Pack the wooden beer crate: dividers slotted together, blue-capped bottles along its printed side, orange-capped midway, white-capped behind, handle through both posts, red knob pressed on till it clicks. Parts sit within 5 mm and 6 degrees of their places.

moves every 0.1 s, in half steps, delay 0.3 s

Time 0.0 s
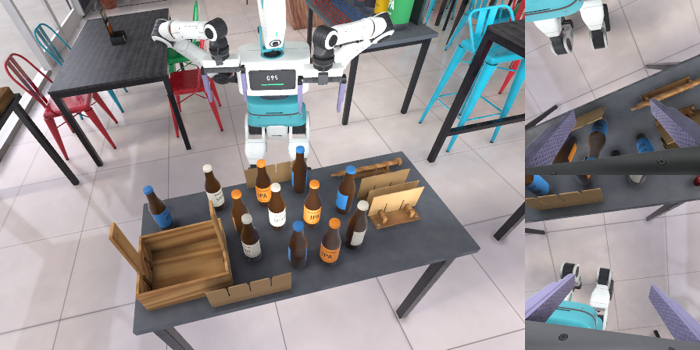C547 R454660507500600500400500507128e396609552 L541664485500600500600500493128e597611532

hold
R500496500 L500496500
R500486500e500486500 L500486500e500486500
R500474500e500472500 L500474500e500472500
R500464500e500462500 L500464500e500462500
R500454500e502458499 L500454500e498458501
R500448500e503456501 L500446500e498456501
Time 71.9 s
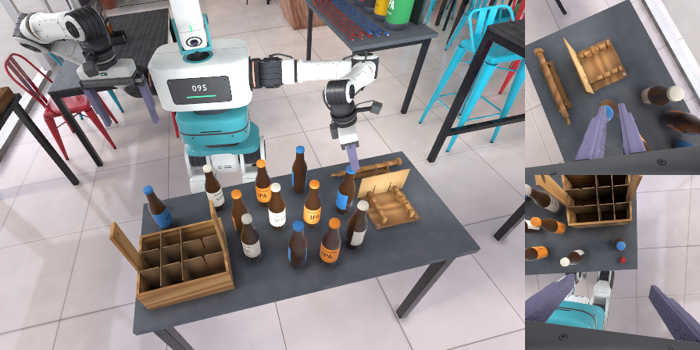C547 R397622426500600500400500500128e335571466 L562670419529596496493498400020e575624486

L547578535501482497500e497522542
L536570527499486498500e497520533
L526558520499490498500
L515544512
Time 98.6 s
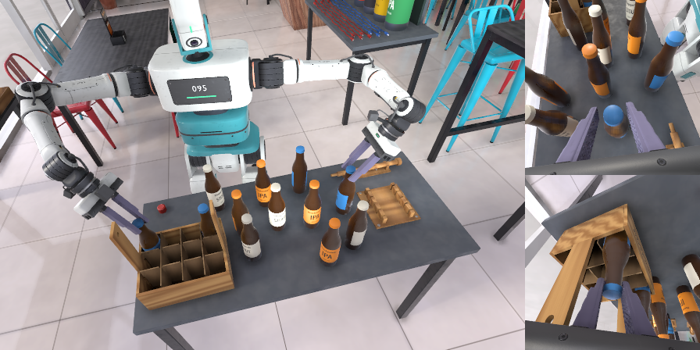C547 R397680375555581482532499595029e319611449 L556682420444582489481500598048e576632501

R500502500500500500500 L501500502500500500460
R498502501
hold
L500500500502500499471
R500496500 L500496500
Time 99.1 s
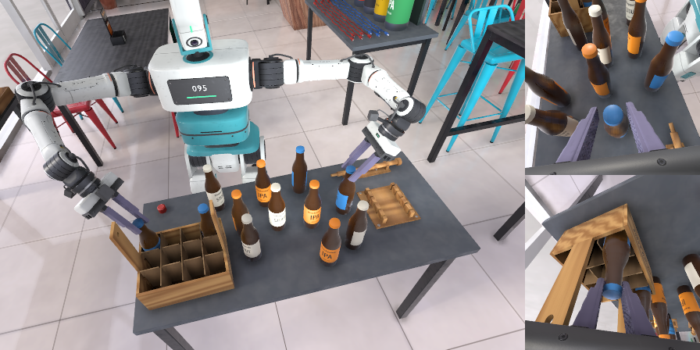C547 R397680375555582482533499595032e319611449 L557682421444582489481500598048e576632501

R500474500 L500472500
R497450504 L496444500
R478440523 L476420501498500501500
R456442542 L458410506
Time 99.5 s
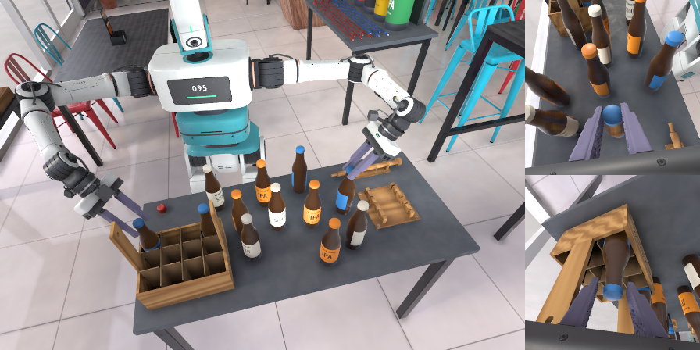C547 R397680375555582482533499595048e319611449 L556682421444582490481500598029e576632500

R441450557 L443408507
R438462563 L436414506
R443474556 L431418506
R454482546e476510550 L431418506
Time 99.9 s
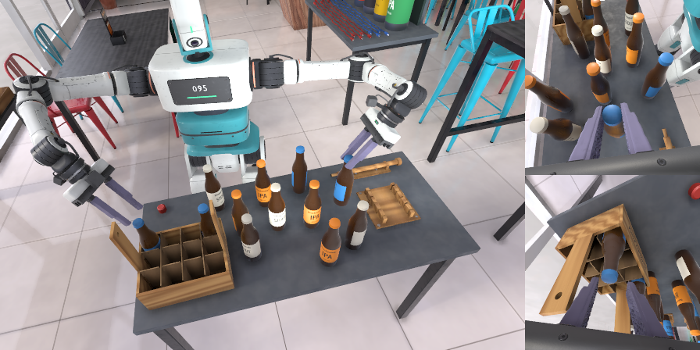C547 R392669380555582481533500594048e315609456 L552668421445583490481499598029e576631499

R466486535 L428422503
R475490526 L423428503
R485496514 L417438500
L411448498
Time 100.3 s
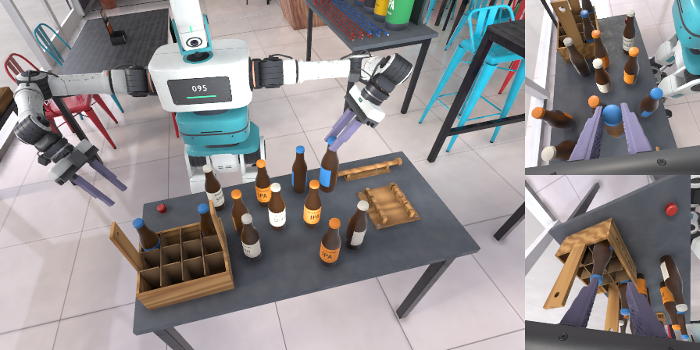C547 R380662392555581481533500594048e307612470 L537650423445583490481499598029e576628496

L408454495
L405456494e491462460
L403456491e488454459
L404458488e483450453
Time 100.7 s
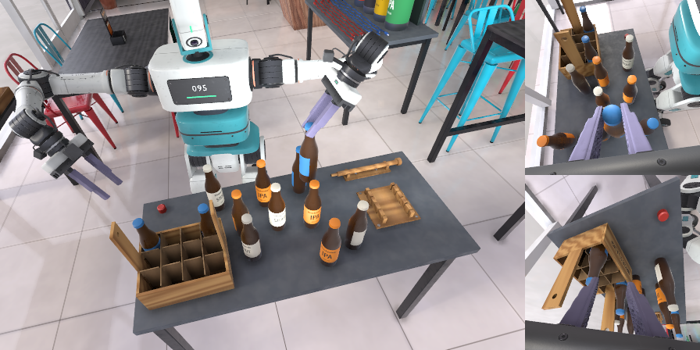C547 R377660395555581481533500595048e305614474 L519636423444583490481499598029e575623489

L404466484e478452448
L402474480e473452447
L401480478e467452445
L401484474e461452441
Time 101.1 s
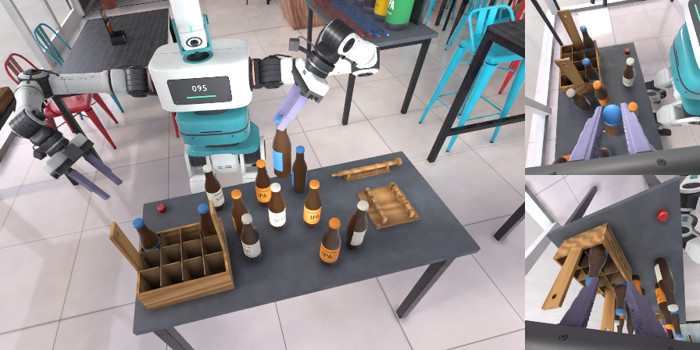C547 R377660395555582482533499595048e305613474 L498628421444583490481499598029e572614479

L401486469498500501500e454454440
L404488466e448454441
L405490463
L405490459
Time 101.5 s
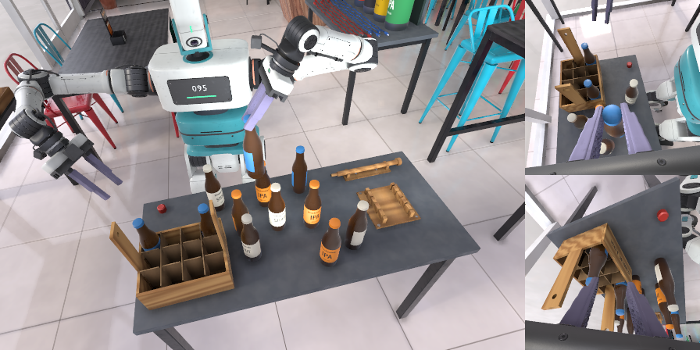C547 R377660395555582482533499595048e305613474 L476623417444582490481499598029e565603466

L406492456
L408492452498500501500
L409494450e421472450
L412500446e418478454
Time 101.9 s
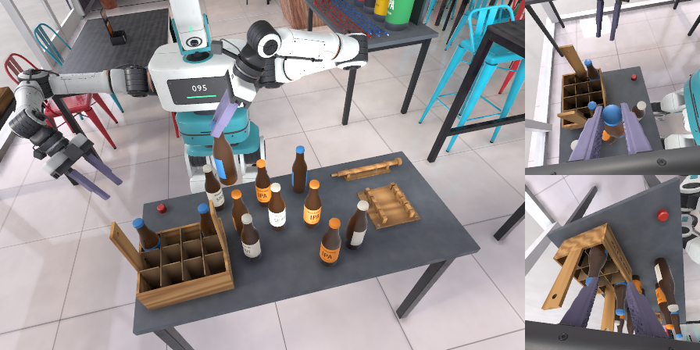C547 R377661395555582482533499595048e305613474 L455622409444583490482499598029e552593453

L416516444e424492456
L423532445e429504458
L431548448
L436560449
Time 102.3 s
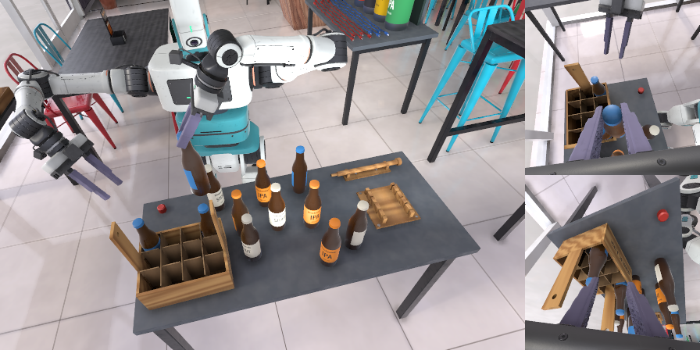C547 R377661395555582482533499595048e305613474 L434622399444583490482499598029e534588441

L442564451
L446566451
L459562460
L472552472
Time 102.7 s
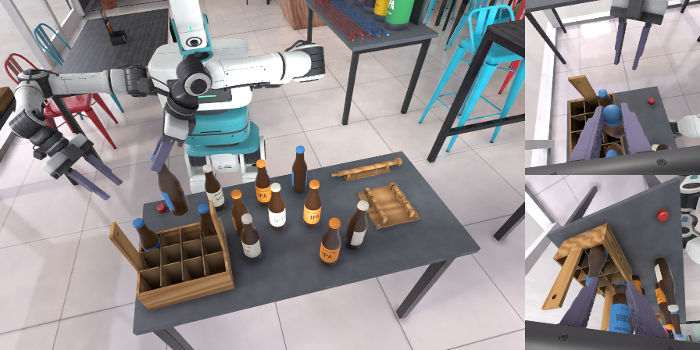C547 R377661395555582482533499595048e305613474 L418632389444582490482500598029e519591432

L489542483
L499532494
L502516499
hold
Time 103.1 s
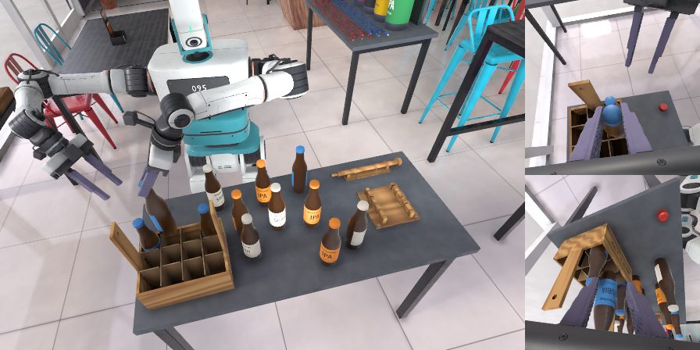C547 R377661395555582482533499595048e305613474 L407646381444582490482500598029e509598426

L502496499
hold
L500498500
L502510499
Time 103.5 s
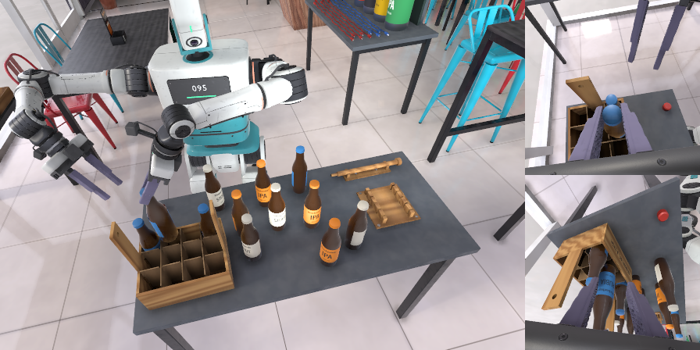C547 R377661395555582482533499595048e305613474 L407651380444582490482500598029e509600425

L504526498
L504540498
L503550501
L501566502e501522493
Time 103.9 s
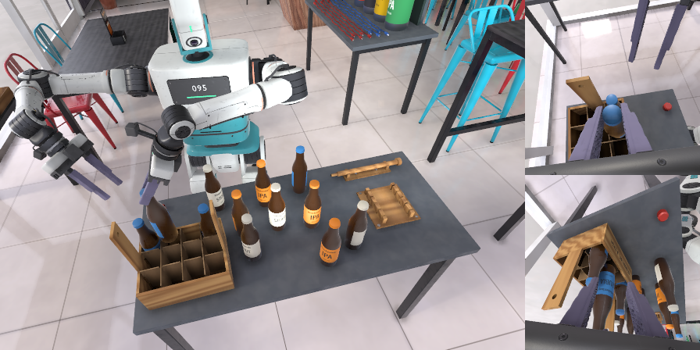C547 R377661395555582482533499595048e305613474 L407652380444582490482500598029e509600425

L501578502e500528491
L501572502e497528490
L501558502
L501544502
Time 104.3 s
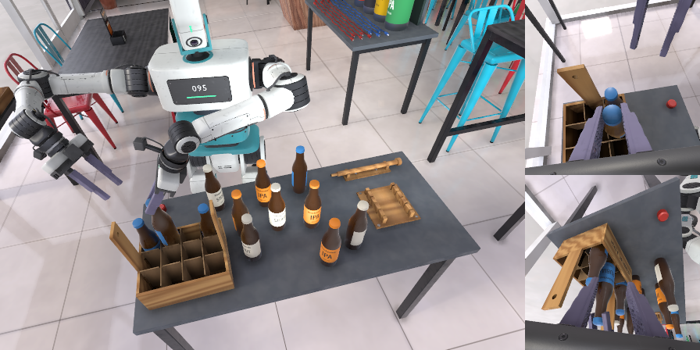C547 R377661395555582482533499595048e305613474 L407664379444582489482500598029e511605424

L501530502
L501514502
L503502501
hold
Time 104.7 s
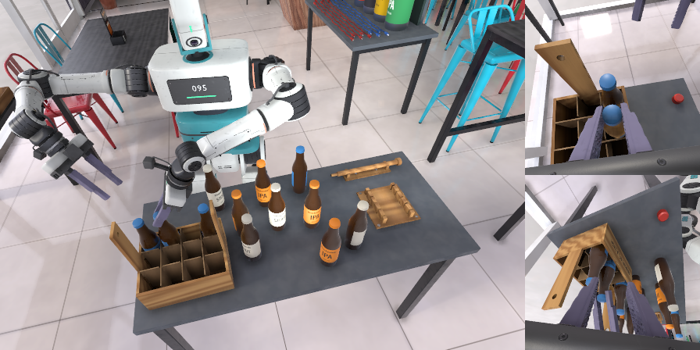C547 R377661395555582482533499595048e305613474 L407678379444582489482500598029e510611422

hold
L500502500499500498519
hold
hold
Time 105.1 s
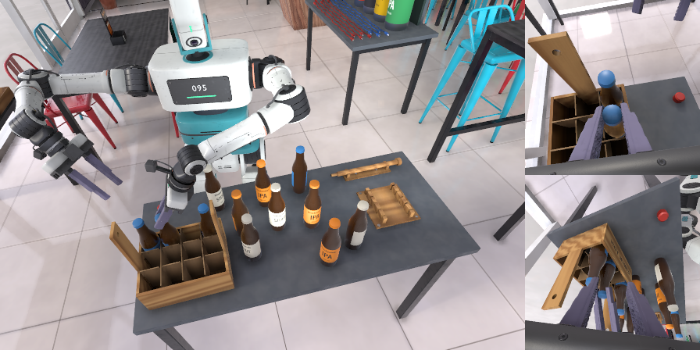C547 R377661395555582482533499595048e305613474 L407680379444582490482500598029e511612422

hold
hold
hold
L501496502
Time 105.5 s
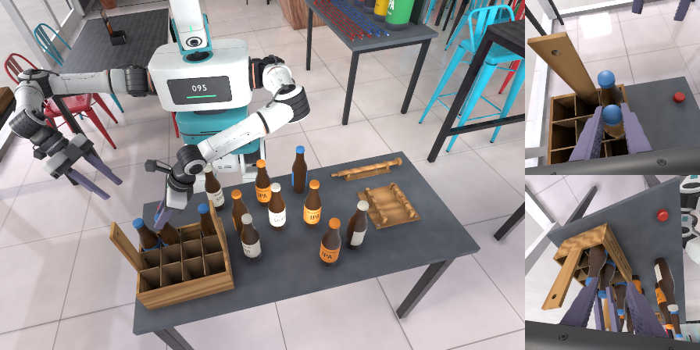C547 R377661395555582482533499595048e305613474 L407680379444582489482500598030e510612422

L502472504
L510450506500504500500
L540452527500512496500
L574470548498518492500
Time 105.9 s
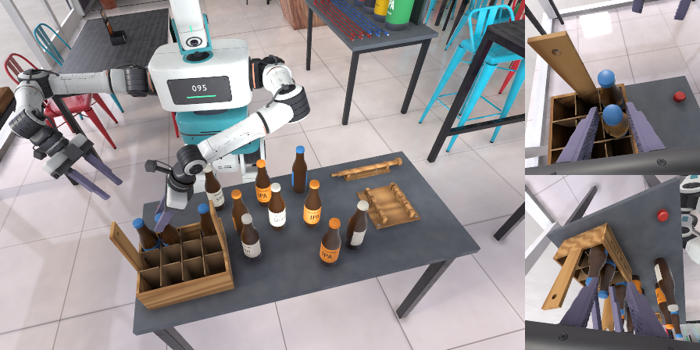C547 R377661395555582482533499595048e305613474 L407680379444582489482500598048e510612422

L589482556498522492500
L591488559498524492500
L592492561498526492500e577494537
L594494562498526492500e575496541
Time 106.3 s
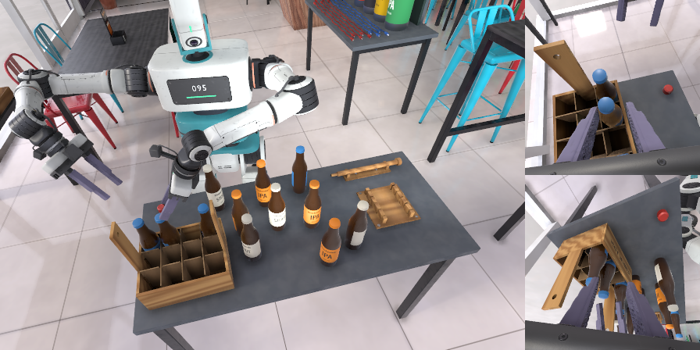C547 R377661395555582482533499595048e305613474 L416671385446584492489502599048e519607425

L594498562501526493500e574504543
L594500562501526493500
L594502562501526493500
L594502562501526493500
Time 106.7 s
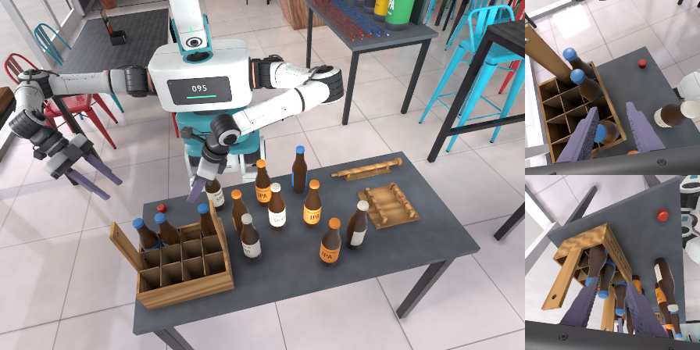C547 R377661395555581482533499595048e305613474 L436669398450587500508505600048e537606433

L594502562501526493500
L593502560501526493500
L593502560502526495500e553516565
L594502562502526495500e548516568
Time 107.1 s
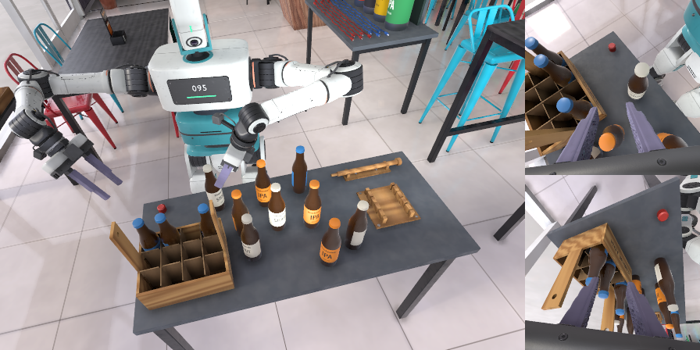C547 R377661395555581482533499595048e305613474 L457669411455589508526505596048e552609444

L594502562503526496500e544524569
L594502562503528496500e541528571
L594502562504528495500e533524569
L594502562504526495500
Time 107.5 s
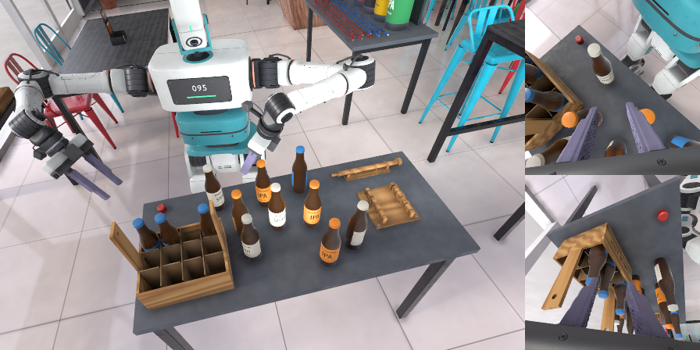C547 R377661395555581482533499595048e305613474 L477669424460590515544504590048e564613459

L594502562503526496500
L593500558503526496500
L583500552504524498500
L566502542504520498500
